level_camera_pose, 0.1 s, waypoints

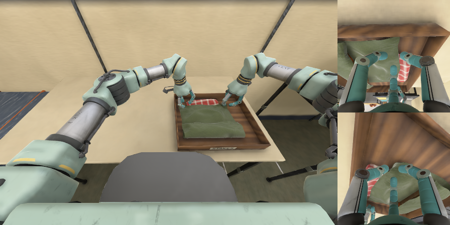R 347 479 474, -11 99 0, 0 0 -100, 27, tips 0 -22 147, 18 11 146, -19 11 147. L 97 475 471, 26 97 0, -48 13 87, 33, tips 0 25 147, 21 -12 147, -21 -13 147. Base. Head 0 50. Camera 532, 0 77 64, 100 0 0
R587620369489599500500500400027t500500500i500500500m500500500 L524619368526597500452513587033t500500500i500500500m500500500 B500500500 E500500

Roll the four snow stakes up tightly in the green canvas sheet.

R587626369490600500500500400017t500506500i496498500m505497500 L524625368526596500452513587033 E497499
